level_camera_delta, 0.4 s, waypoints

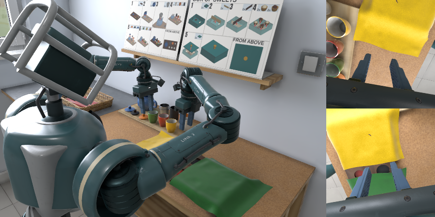R 97 468 917, -6 100 6, 69 -1 72, 40. L -68 468 1066, 7 100 -6, -68 0 -74, 40. Base. Camera 631, 0 40 92, 100 -1 0

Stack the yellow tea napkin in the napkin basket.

R500500500 L500500500 B500488501
